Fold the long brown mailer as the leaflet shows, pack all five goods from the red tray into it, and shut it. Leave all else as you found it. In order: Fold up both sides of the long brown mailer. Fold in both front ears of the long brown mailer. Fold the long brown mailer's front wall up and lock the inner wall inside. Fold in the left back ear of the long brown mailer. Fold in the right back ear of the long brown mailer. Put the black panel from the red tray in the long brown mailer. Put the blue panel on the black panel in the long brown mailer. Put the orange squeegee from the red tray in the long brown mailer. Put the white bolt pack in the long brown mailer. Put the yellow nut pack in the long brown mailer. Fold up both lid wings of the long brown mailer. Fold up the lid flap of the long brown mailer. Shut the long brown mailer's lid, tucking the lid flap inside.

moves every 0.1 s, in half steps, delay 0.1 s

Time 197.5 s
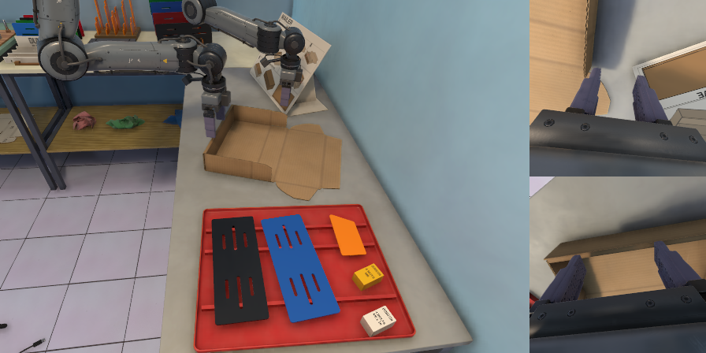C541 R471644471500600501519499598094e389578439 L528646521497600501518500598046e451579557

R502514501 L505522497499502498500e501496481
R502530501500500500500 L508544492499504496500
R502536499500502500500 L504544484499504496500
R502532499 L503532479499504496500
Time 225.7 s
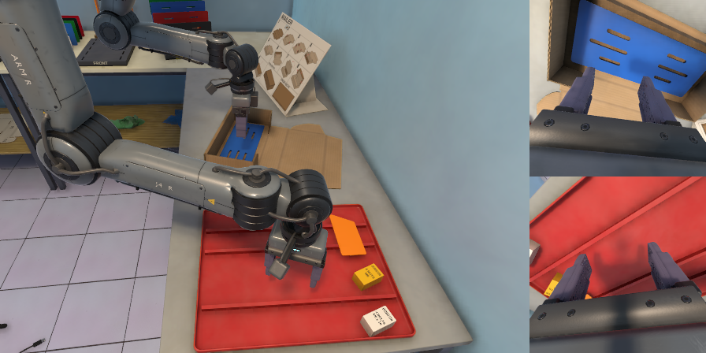C541 R524644337500600500403500522078e437581355 L492641464500600501503499600060e407576485

R504500491
hold
hold
B501501501
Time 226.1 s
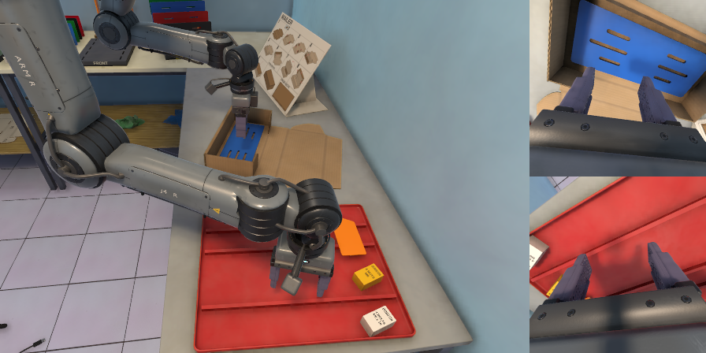C541 R525644335500600500402500518078e438581354 L492641464500600501503499600060e407576485

B506505510
B514512527
B523519543
B530524554
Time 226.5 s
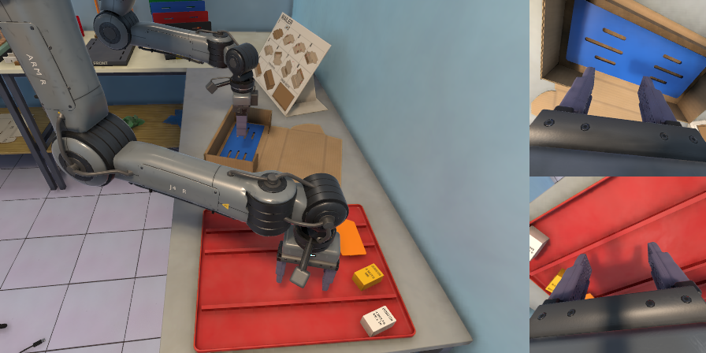C541 R533644343500600499401500513078e448581360 L493641471500600501497499600060e407576488

B533526559
B530525556
B524520545
B515513528
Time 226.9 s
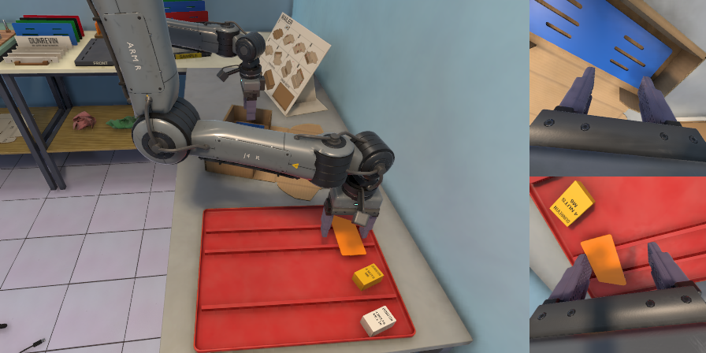C541 R559644376500600500400500496078e471581375 L497641494500600501480499598060e409576495

B506505511
hold
hold
hold
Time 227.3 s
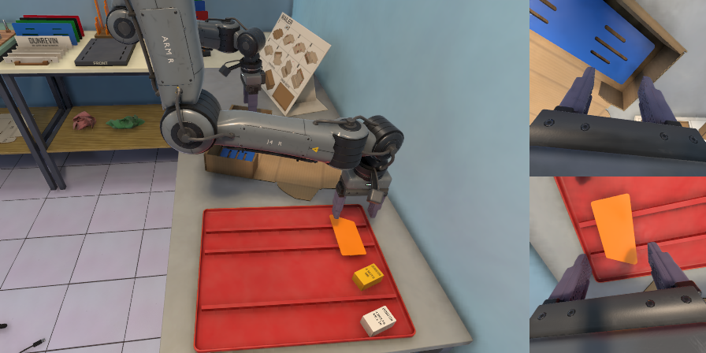C541 R562644381500600499400500493078e473581377 L497641498500600501477499597060e409576496

hold
hold
hold
R500534500500500500503
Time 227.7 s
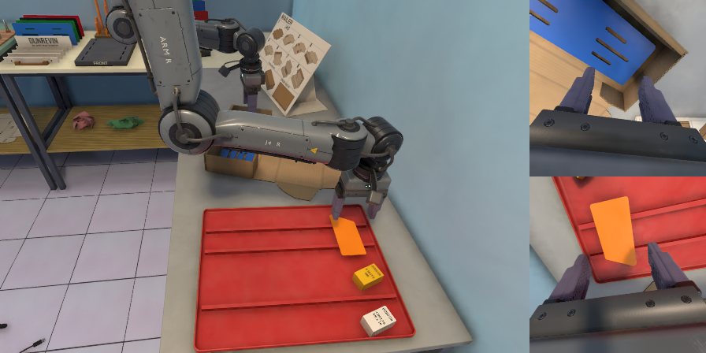C541 R562644382500600499400500493078e473581377 L497641498500600501477499597060e409576496

R502568499
R501572498500498500500
R501558498
R500546500
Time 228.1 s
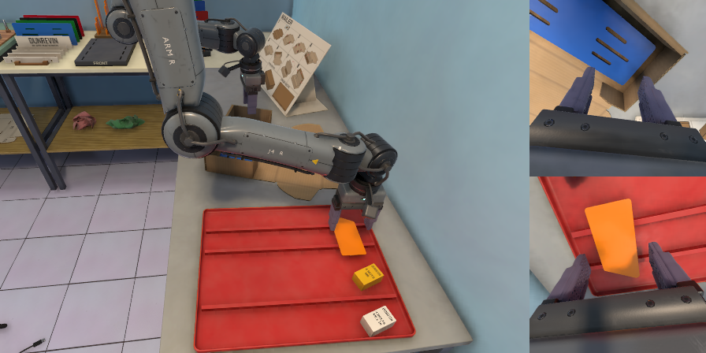C541 R562657381499600499400499492081e476580373 L497641498500600501477499597060e409576496

R498534501500500500496 L499500504
R500518500 L502500524500504500500
R502498499 L504500545500510500500
R502458499 L504500555500512500500
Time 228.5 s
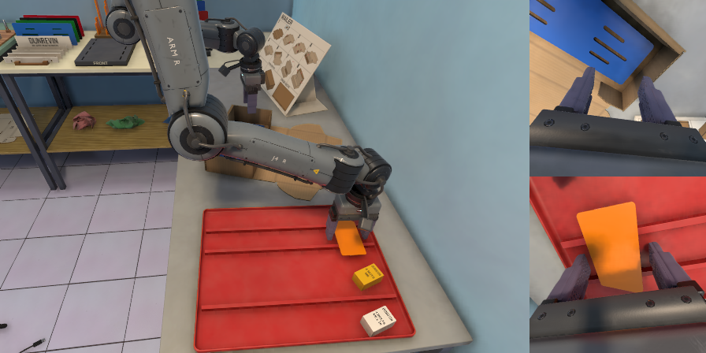C541 R562663381500600499400499492080e478580373 L497641502500600501479499598060e410576493

R499420502500500500496 L504500555500512500500
R492414508 L504500555500512500500
R482426519500502500496 L505500557500510500500
R468452542500504500500 L503500557500510500500
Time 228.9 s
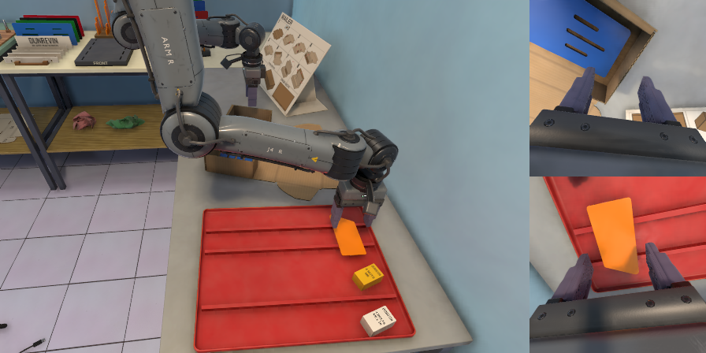C541 R561647383500600499400500492069e472581377 L498641514500600500488500599060e416577487

R450478563501506502496 L504498553502510501500
R439492576501508502500 L500500531502506501500
R436498579500508500496 L499500511500502500500
R436500577500508500500 L500500500
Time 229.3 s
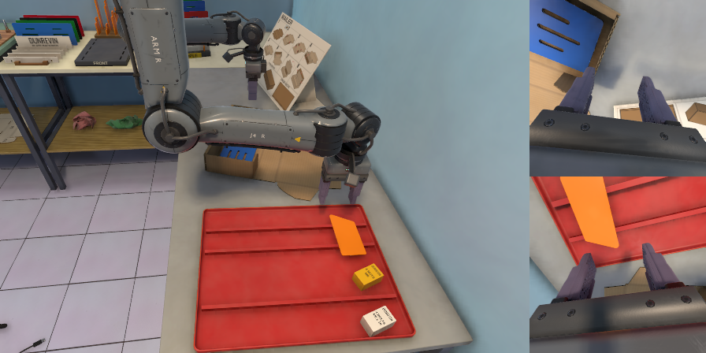C541 R550642397500600500400500497061e461581377 L498641523500600501494499600060e420578486

R436500579500508500496
R437500583500508500500
R437502581501508502496
R438502578502508501500
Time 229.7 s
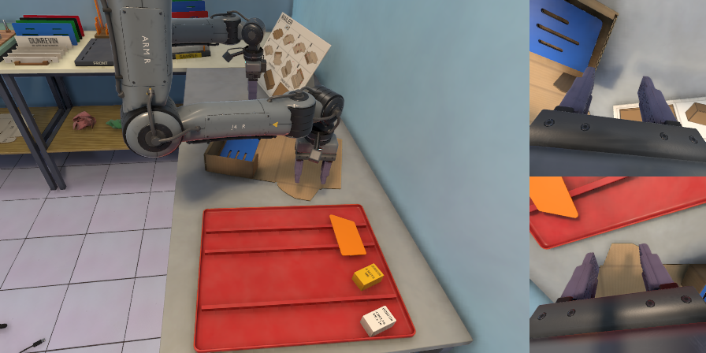C541 R535642414500600499400500503053e456580372 L498641523500600500494500600060e420578486

R439500580502508499496 L500500500
R437500581500508500500
R439500580500508500496
R439500580500508500500
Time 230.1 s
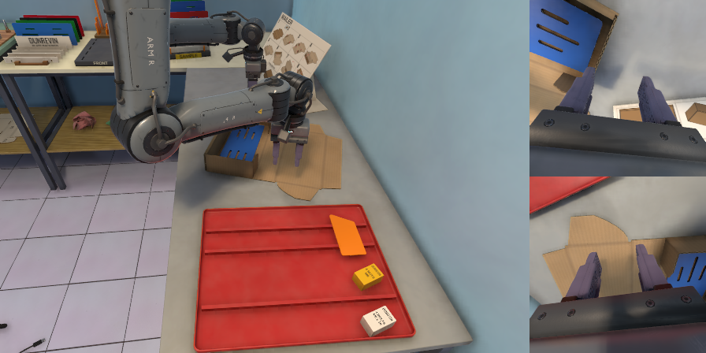C541 R521642432500600499400500510045e458580368 L498641523500600500494500600060e420578486

R436500579501508502496
R436500579502508501500
R437498581502508499496
R437500581500508500500
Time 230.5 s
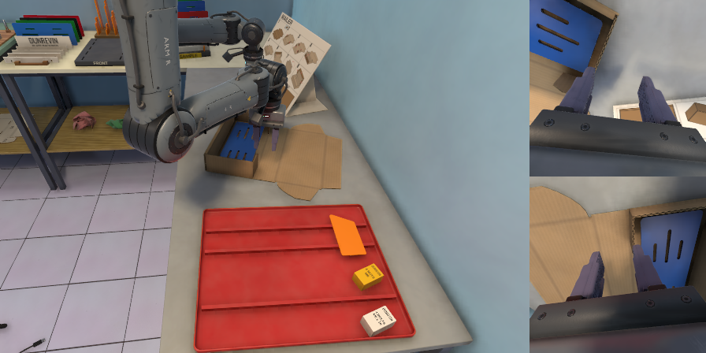C541 R506642450500600500401500516037e464580371 L498641523500600500494500600060e420578486

R441500575501506502496
R464500545
R489500513500502500496
hold
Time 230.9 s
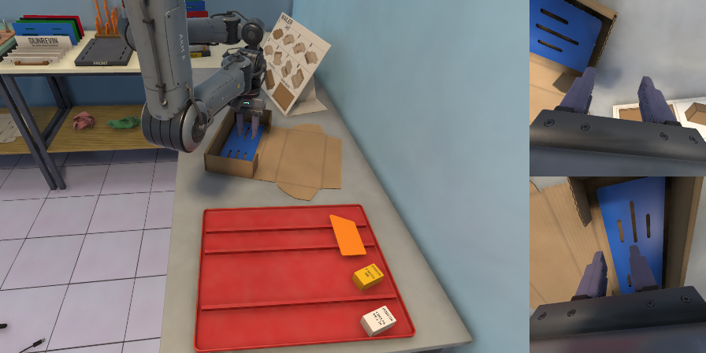C541 R496643462500600499402500520029e467581377 L498641523500600500494500600060e420578486

R500500500500500500496
R500500500
R503500497502500499540
R526500466500496500540
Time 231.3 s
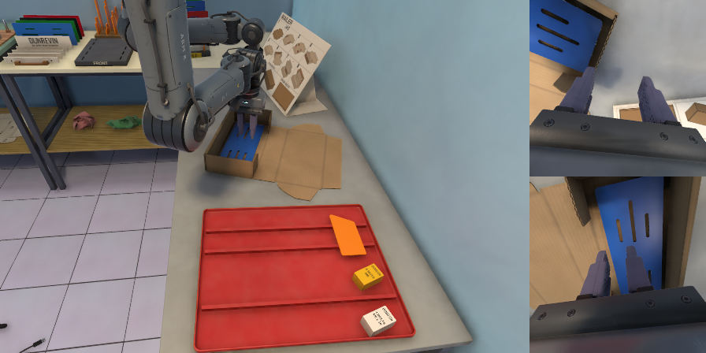C541 R496642462500600499402500520025e467581377 L498641523500600500494500600060e420578486

R555502427501492502540
R574504406501490502540
R576506403500490500540
R575504408499490498540
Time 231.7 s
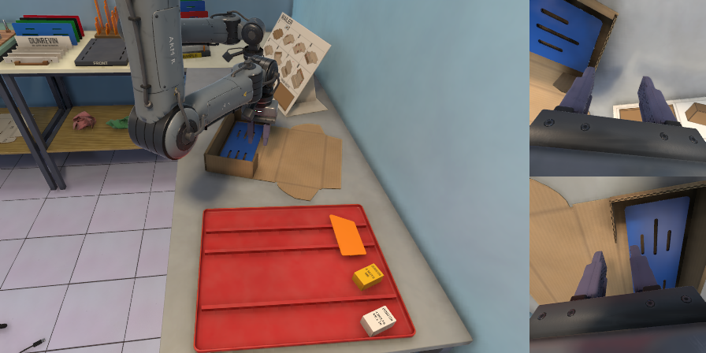C541 R509643446499600500401499515049e460580370 L498641523500600500494500600060e420578486

R574504406499490498500
R576504405500492500500
R574504406500492500500
R574504406499490498500
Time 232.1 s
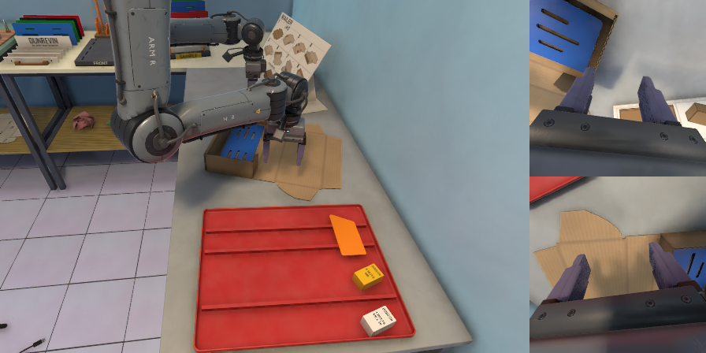C541 R526644426499600500400499507081e455580371 L498641523500600500494500600060e420578486

R576504405498490499500
R576502405498492501500
R577502407500492500500
R574504406499490498500
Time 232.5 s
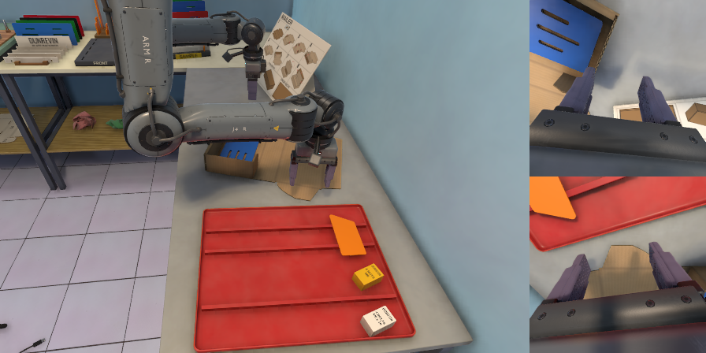C541 R543645405499600500400499500081e460581377 L498641523500600500494500600060e420578486

R574504406499490498500
R568506414500492500500
R558510429498494501500
R536518455498496499500
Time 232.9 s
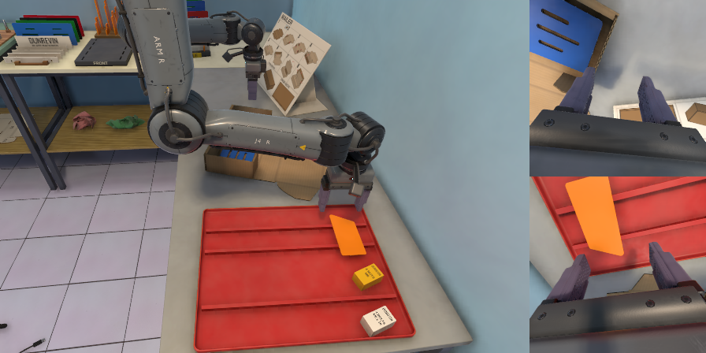C541 R559646385499600500400499493081e473581377 L498641523500600500494500600060e420578486

R512524482
R499520498
hold
hold
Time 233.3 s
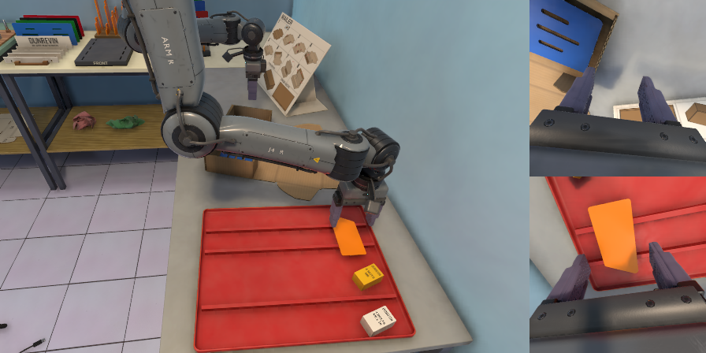C541 R562650381500600500400500492081e475580375 L498641523500600500494500600060e420578486

hold
R500530500e501500498
R500560500
R499560498
